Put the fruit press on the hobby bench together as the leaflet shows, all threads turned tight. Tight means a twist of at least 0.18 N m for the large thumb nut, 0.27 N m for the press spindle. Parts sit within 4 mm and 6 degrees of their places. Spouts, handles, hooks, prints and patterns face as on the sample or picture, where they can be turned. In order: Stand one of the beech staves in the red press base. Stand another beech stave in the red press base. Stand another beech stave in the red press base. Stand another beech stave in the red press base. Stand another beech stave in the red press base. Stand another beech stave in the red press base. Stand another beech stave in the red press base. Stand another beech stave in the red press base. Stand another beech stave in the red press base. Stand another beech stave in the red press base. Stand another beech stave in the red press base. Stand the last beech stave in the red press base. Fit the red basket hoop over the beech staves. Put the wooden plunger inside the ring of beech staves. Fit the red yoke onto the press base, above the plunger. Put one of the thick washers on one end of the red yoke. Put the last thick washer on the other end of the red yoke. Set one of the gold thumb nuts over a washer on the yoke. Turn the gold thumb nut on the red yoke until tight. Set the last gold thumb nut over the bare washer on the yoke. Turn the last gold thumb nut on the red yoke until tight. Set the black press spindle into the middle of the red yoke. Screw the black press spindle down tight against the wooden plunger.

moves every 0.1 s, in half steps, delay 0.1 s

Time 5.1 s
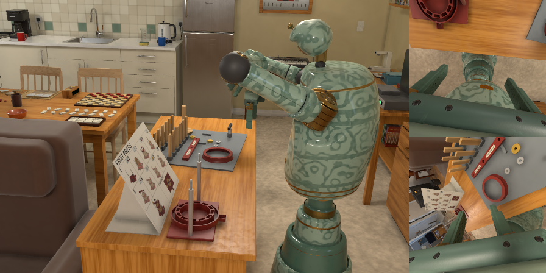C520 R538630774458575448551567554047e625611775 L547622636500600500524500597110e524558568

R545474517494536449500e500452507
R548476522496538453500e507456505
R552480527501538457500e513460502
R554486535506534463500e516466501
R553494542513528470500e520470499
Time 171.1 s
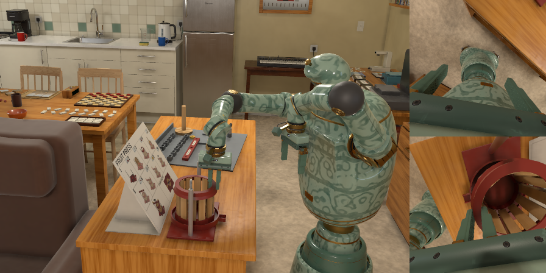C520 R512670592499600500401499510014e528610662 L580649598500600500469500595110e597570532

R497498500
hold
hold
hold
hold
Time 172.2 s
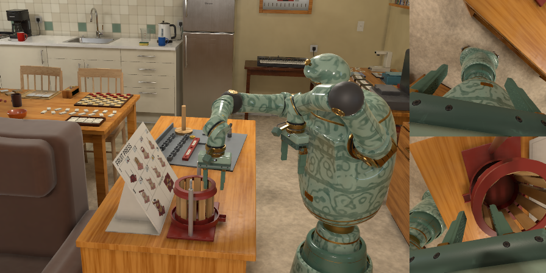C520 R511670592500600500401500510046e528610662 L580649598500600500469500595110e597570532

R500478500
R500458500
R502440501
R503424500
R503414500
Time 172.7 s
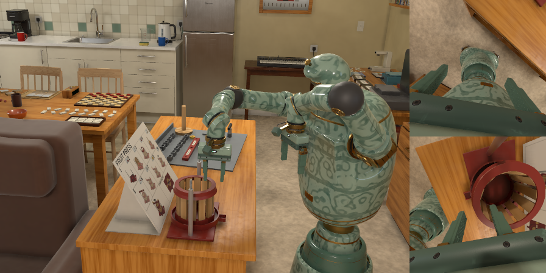C520 R511660592500600500401500510046e529606662 L580649598500600500469500595110e597570532

R502420501
R503434502
R502454501502500501500
R502472501
R502488501
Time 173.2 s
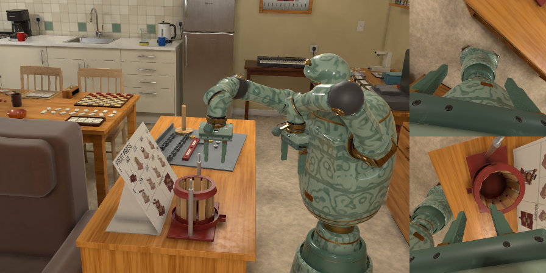C520 R511644592499600500400499510046e533595660 L580649598500600500469500595110e597570532

hold
hold
B500499500
B501491500
B502478500
B504464501
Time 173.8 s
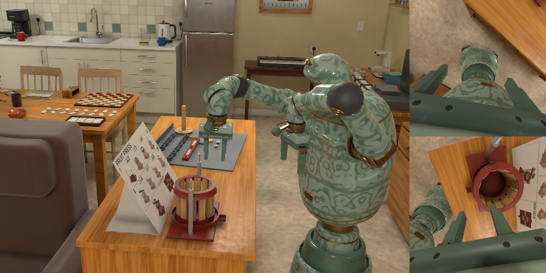C520 R511643593499600501401499510046e533594661 L579649599500600500469500595110e597570533

R497498508 B505452501
B506444501
B506440501
B505442501
B505447501
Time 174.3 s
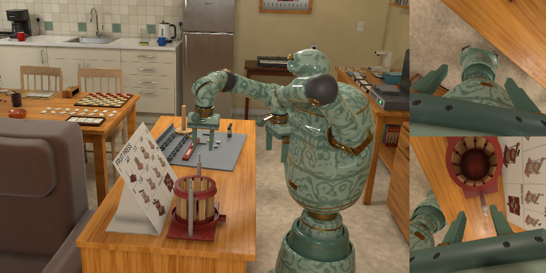C520 R499642618499600500400499510046e522594683 L568649624500600500468500595110e587570555

B504457500
R502500497 B503470500
B501485500
hold
hold
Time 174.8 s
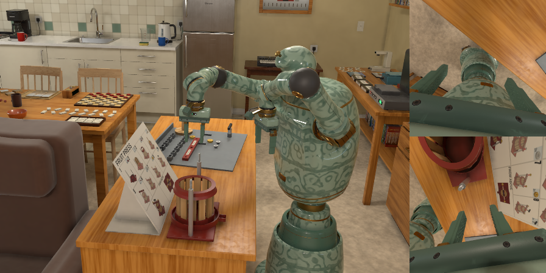C520 R493643634499600500400499510046e514594701 L561649640500600500468500595110e579570573

hold
hold
hold
hold
hold
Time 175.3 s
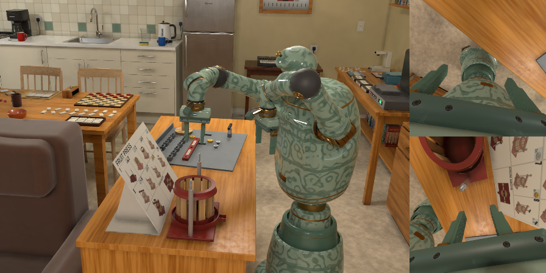C520 R493643633499600500400499510046e514594701 L561649639500600500468500595110e579570573

hold
R499500512
R498500523
R496498544
R496498565500502500500
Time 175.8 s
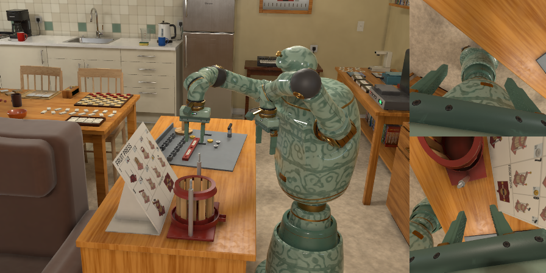C520 R493643635499600500400499510046e514594704 L562649639500600500468500595110e579570573

R493500590
R490500608500504500500
R488500618501506498500
R487500623501508498500
R489500624501508498500
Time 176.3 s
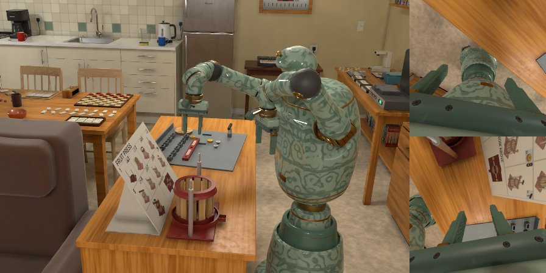C520 R490643661499600500401499513046e509593728 L561649639500600500468500595110e579570573

R489498624501508498500
R489496624501508498500
R489498624501508498500
R489498624501508498500
R489500624503508500500
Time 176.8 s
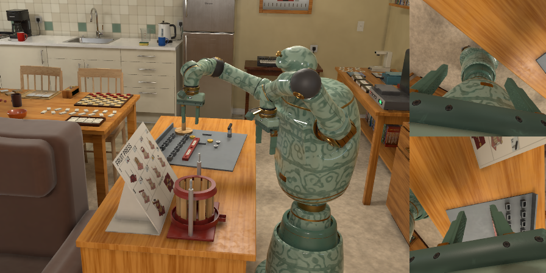C520 R487643693499600499402500520046e514595757 L562649639500600500468500595110e579570573

R489500624503508500500
R489502624501508498500
R487502623500508500500
R486502625502508501500
R488500626503508500500
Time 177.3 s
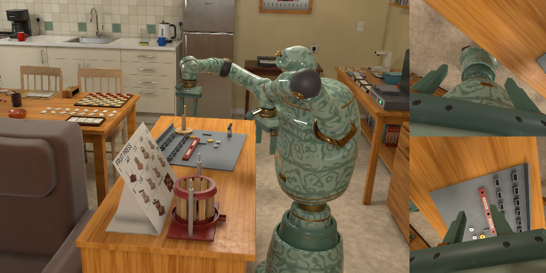C520 R484644721500600499403500526046e526599779 L562649639500600500468500595110e579570573

R489498624503510500500
R489496624501510498500
R488496626503508500500
R488494626503508500500
R489492624503508500500
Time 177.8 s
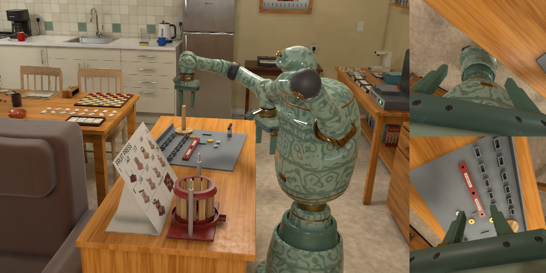C520 R481644756500600500406500534046e539606792 L562649639500600500468500595110e579570573

R489492624500508500500
R488496626500508500500
R488502626503508500500
R489506624503508500500
R489514624503508500500
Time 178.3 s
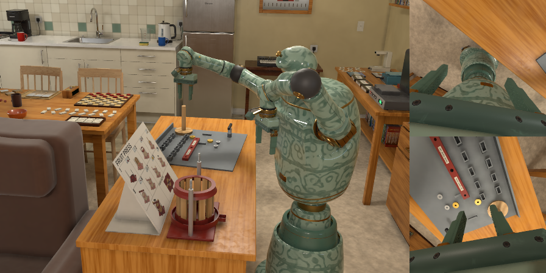C520 R477644788500600499408500540046e545611797 L562649639500600500468500595110e579570573

R488522621503508500500
R489530617503506500500
R489536607502506501500
R490544584
R493546559
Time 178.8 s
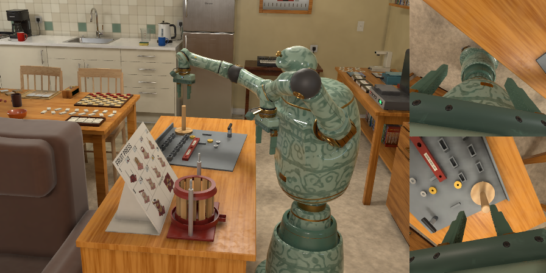C520 R475651817500600499411501546046e542610795 L562649639500600500468500595110e579570573

R496538534
R498526513
R500512503
hold
R500498500
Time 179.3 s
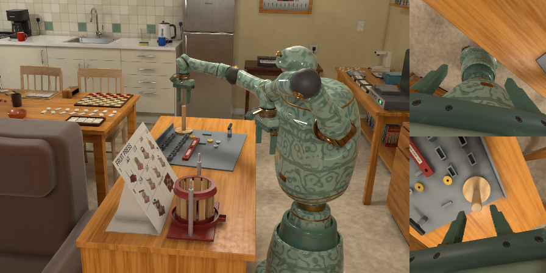C520 R474659823500600500411500546046e540612794 L562649639500600500468500595110e579570573

hold
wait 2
R503506495
R504516491
R503532492
R502546497
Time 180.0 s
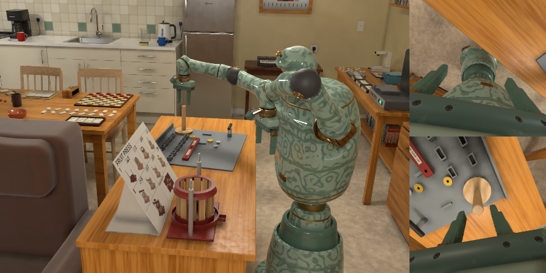C520 R474661822500600500411500546046e541613795 L562649639500600500468500595110e579570573

R501554498
R501550498
R500540500
R500526500
R500512500
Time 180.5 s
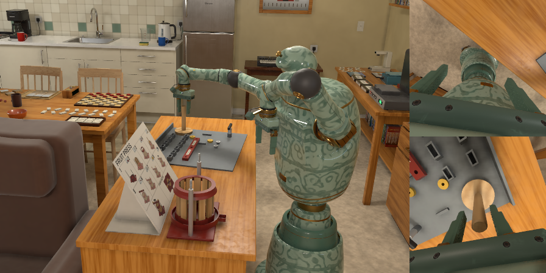C520 R474673821500600500411500546046e542617796 L562649639500600500468500595110e579570573

hold
hold
hold
R502500501500500500460
R503500500500500500460
R501498498500500500460
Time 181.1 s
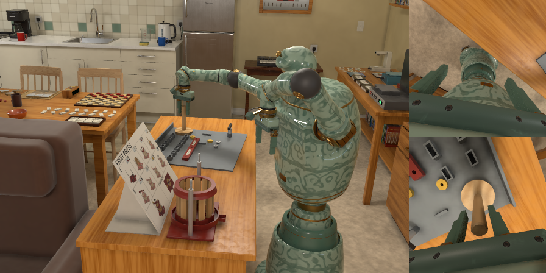C520 R475674822500600500411500546025e542617796 L561649639500600500468500595110e579570573

R501498498
R500494500
R502486501
R500470500
R503454500
R503442500
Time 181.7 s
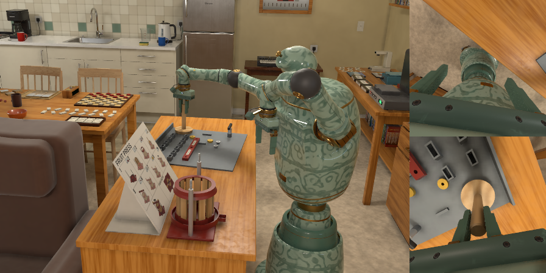C520 R475672822500600500411500546023e542617796 L561649639500600500468500595110e579570573

R503438500
R500448500
R500464500
R500480500
R503490500
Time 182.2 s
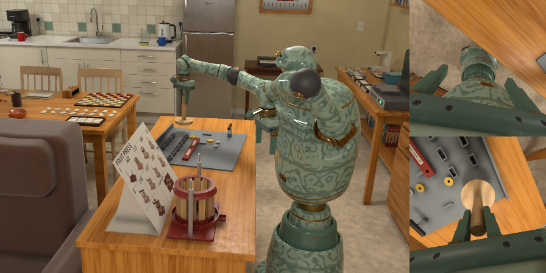C520 R474659821500600500411500546023e541613795 L561649639500600500468500595110e579570573

hold
hold
R500498500
hold
hold
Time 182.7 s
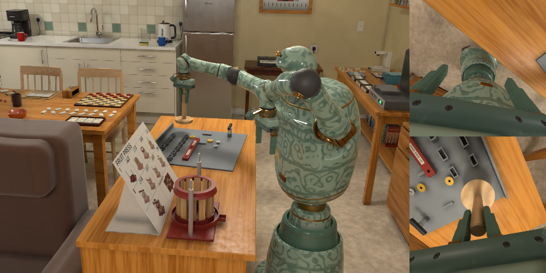C520 R475658821500600500411500546023e541613795 L561649639500600500468500595110e579570573

B500503502
B501512507
B502526514
B503540521
B503550527
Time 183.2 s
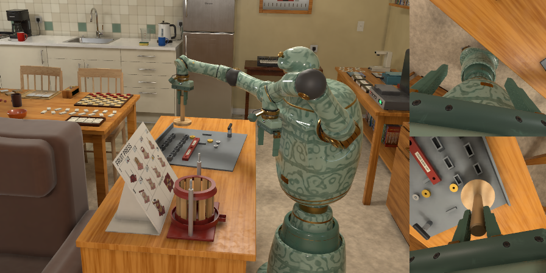C520 R472659811500600499410500543023e540613789 L564649632500600499466501594110e582570568

B503558532
B504563534
B504565535
B504563534
B503557532
